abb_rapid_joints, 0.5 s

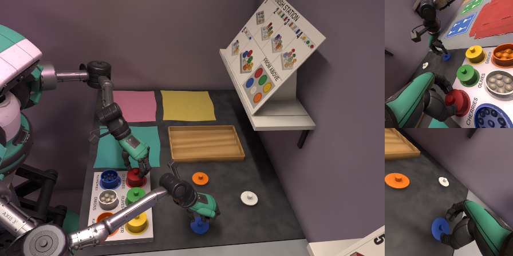R joints 85 42 -68 78 -123 63 -150, 698 -220 831, 0 0 -100, 99 11 0, 36, tips 15 21 125, 24 73 125, 7 72 125, -10 40 66, -22 39 59. L joints 91 31 -79 116 54 -74 50, 488 -41 864, 1 1 -100, -82 57 0, 33, tips 15 -23 124, 24 -71 125, 6 -71 125, -10 -40 66, -22 -39 59. Torso joints 157. Base. Camera 520 -800 1694, 15 76 -64, 99 -12 10
T_ROB_R: MoveAbsJ [85.2,42.4,-68.0,78.3,-122.7,62.8,-150.4], vmax, fine, tool0;
T_ROB_R: g_MoveTo 36.1;
T_ROB_R: Set_thumb [14.8,21.3,124.8];
T_ROB_R: Set_index [23.6,72.6,125.3];
T_ROB_R: Set_middle [6.5,72.4,125.3];
T_ROB_R: Set_ring [-9.8,40.2,65.9];
T_ROB_R: Set_little [-21.5,39.1,59.5];
T_ROB_L: MoveAbsJ [91.3,31.3,-78.7,115.5,54.1,-74.3,49.6], vmax, fine, tool0;
T_ROB_L: g_MoveTo 32.9;
T_ROB_L: Set_thumb [15.0,-22.8,124.2];
T_ROB_L: Set_index [23.7,-70.7,124.8];
T_ROB_L: Set_middle [6.1,-70.7,124.9];
T_ROB_L: Set_ring [-9.8,-40.0,66.0];
T_ROB_L: Set_little [-21.5,-39.4,59.4];
Set_torso [157.2];
Set_base [0.0,0.0,0.0];

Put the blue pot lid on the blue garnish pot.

T_ROB_R: MoveAbsJ [85.0,42.3,-68.1,78.1,-122.8,62.7,-150.4], vmax, fine, tool0;
T_ROB_R: Set_thumb [14.7,21.5,124.8];
T_ROB_R: Set_middle [6.5,71.9,125.0];
T_ROB_R: Set_little [-21.1,39.2,59.2];
T_ROB_L: MoveAbsJ [95.0,36.8,-74.4,116.9,60.8,-77.0,47.2], vmax, fine, tool0;
T_ROB_L: g_MoveTo 39.1;
T_ROB_L: Set_thumb [15.0,-19.6,124.2];
T_ROB_L: Set_index [23.7,-74.0,124.8];
T_ROB_L: Set_middle [6.1,-74.1,124.9];
T_ROB_L: Set_ring [-9.9,-40.1,65.4];
T_ROB_L: Set_little [-21.5,-38.7,59.5];
Set_torso [158.4];
Set_base [-0.2,0.0,0.0];
